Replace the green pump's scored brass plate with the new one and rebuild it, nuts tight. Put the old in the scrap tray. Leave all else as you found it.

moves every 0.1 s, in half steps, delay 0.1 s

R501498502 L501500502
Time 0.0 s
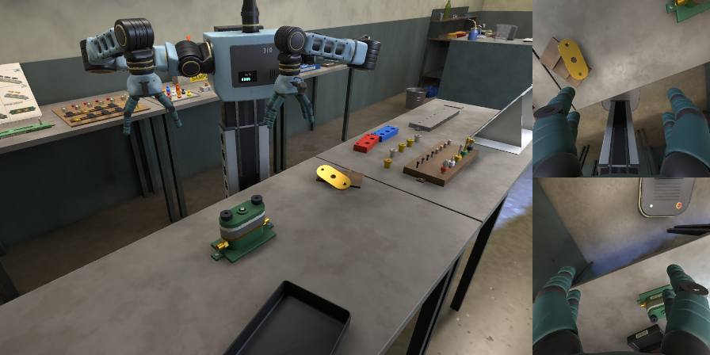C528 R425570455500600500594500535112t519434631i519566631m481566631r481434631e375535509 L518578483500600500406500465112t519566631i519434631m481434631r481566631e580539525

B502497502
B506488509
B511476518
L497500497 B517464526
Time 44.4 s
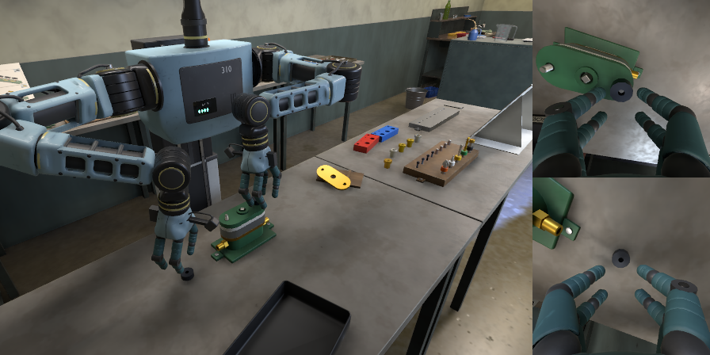C528 R452621383489599502481500402039t518472631i519527631m481526631r481473631e386543373 L499607419510599494551500586038t519527631i519473631m481473631r481527631e552548471

hold
Lt500494500i500506500m500506500r500494500
L501500502t500495499i500505499m500505499r500495499
Lt500487496i500520494m500520494r500480494
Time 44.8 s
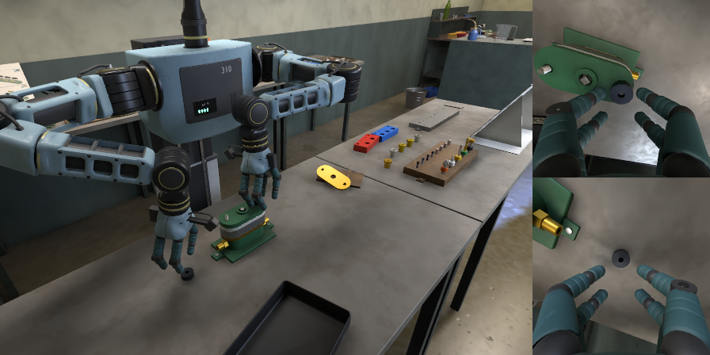C528 R452621383489599502481500402039t518472631i519527631m481526631r481473631e386543373 L498607419510599494551500586031t519523631i519476631m481476631r481524631e552548471

Lt500495500i500505500m500505500r500495500
Lt500502501i500498501m500503501r500497501
Lm500500502r500500502
Lt500490497i500518494m500514495r500486495
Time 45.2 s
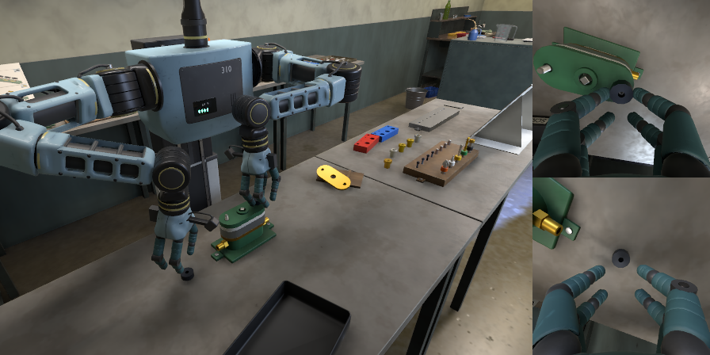C528 R452621383489599502481500402039t518472631i519527631m481526631r481473631e386543373 L499607419510599494551500586027t519522631i519479631m481483630r481517630e552548471

Lt500476489i500535482m500532482r500468482
Lt500470484i500544471m500538472r500462472
Li500542472m500529478r500471478
Lt500471485i500543472
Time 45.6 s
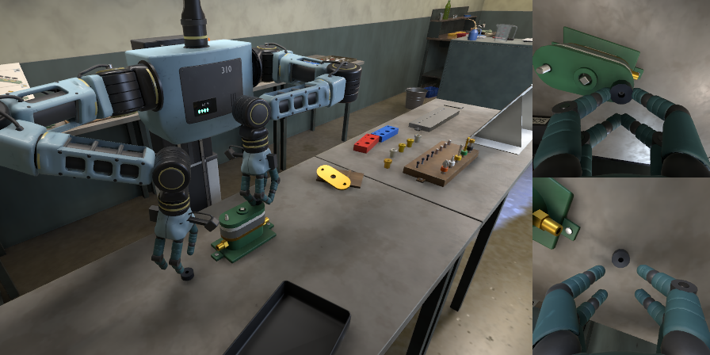C528 R452621383489599502481500402039t518472631i519527631m481526631r481473631e386543373 L499607419510599494550500586021t519518630i519481630m481495626r481505626e552548471

hold
Li500543471
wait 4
L499498504
hold
hold
L501496511500452500500
L503496518500406500500
L502496521500370500500
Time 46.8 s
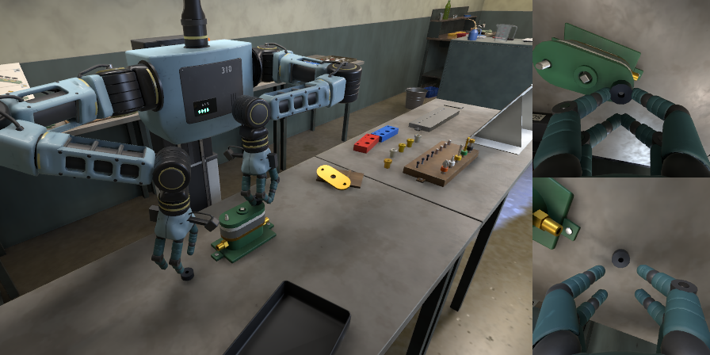C528 R452621383489599502481500402039t518472631i519527631m481526631r481473631e386543373 L499607420511599496530500595021t519518630i519481630m481495626r481505626e552549471

L499496525499360502500
L493496523499356502500
L489496522499356502500
L486496519500356500500
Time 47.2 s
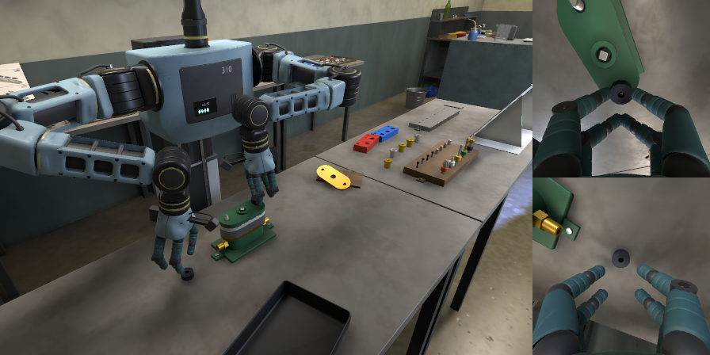C528 R452621383489599502481500402039t518472631i519527631m481526631r481473631e386543373 L499607424509599505448501586021t519518630i519481630m481495626r481505626e551551471

L483496516500358500500
L481496513499358502500
L479496508499356502500
L478496504499356502500
